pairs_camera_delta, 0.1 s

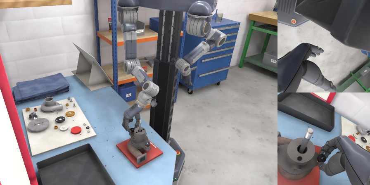R -34 195 1196, 3 93 38, -94 16 -32, 16, tips 13 31 123, 24 63 125, 6 61 124, -10 40 61, -21 40 55. L 376 -127 1593, 73 -19 66, 30 -77 -56, 96, tips 15 12 123, 21 -106 124, 4 -106 125, -13 -107 122, -28 -104 102. Base. Camera 869, 3 -86 -50

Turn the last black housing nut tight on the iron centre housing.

R: position x=-1 y=+0 z=-1 rotation rx=-0.4 ry=+22.7 rz=+13.7 grip=-15 thumb thumb_x=+5 thumb_y=+17 thumb_z=-6 index index_x=-2 index_y=-9 index_z=-3 middle middle_x=+0 middle_y=-5 middle_z=-2 ring ring_x=+0 ring_y=+0 ring_z=-3 little little_x=+0 little_y=+0 little_z=-2 | L: position x=+0 y=+0 z=+0 rotation rx=+0.1 ry=+0.0 rz=+0.0 | base forward=+0 left=+0 turn_left=+0.0
